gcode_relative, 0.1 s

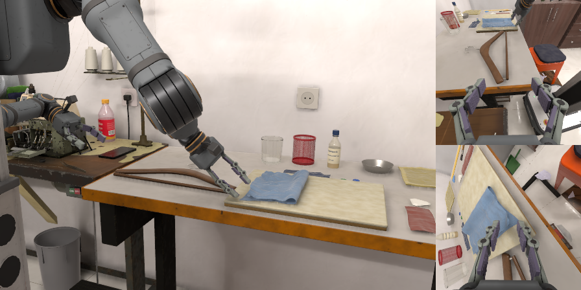R 288 -478 58, 15 -68 -72, -54 55 -64, 36. L 451 29 107, -19 -86 -47, -98 21 0, 90. Camera -687 -624 408, 95 20 -24, 21 -98 1

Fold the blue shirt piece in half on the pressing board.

T1 G91 G1 X-0.9 Y1.8 Z4.0 A0.0 B0.0 C0.0 S48.6
